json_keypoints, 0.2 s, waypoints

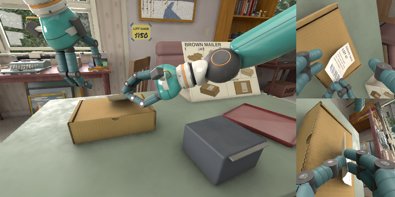R 539 -61 123, 51 78 -37, 54 4 84, 0, tips 0 -8 145, 12 6 147, -12 6 146. L 569 36 183, 47 -24 -85, 75 -40 53, 70, tips 0 44 146, 12 -43 147, -12 -44 147. Base. Camera 193 -24 250, 89 -24 -39, -26 -97 0
{"right": {"points": [477.8, -154.1, 166.8, 533.3, -61.0, 114.3, 544.1, -60.2, 131.1], "thumb": [0.0, -7.9, 144.8], "index": [11.5, 5.7, 146.6], "middle": [-11.5, 5.6, 146.4]}, "left": {"points": [512.6, 65.3, 285.1, 603.0, 18.2, 207.5, 535.7, 54.3, 159.5], "thumb": [0.0, 44.1, 145.6], "index": [11.5, -42.9, 146.6], "middle": [-11.5, -43.5, 146.8]}, "base": [0.0, 0.0, 0.000]}

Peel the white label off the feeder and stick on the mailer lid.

{"right": {"points": [486.0, -154.1, 159.7, 535.0, -60.7, 101.5, 547.7, -60.0, 116.9], "thumb": [0.0, -3.8, 142.8], "index": [11.5, 1.8, 145.2], "middle": [-11.5, 3.6, 145.5]}, "left": {"points": [512.5, 65.4, 285.2, 602.9, 18.2, 207.5, 535.7, 54.3, 159.6], "thumb": [0.0, 44.2, 145.7], "index": [11.5, -42.6, 146.5], "middle": [-11.5, -43.1, 147.1]}}
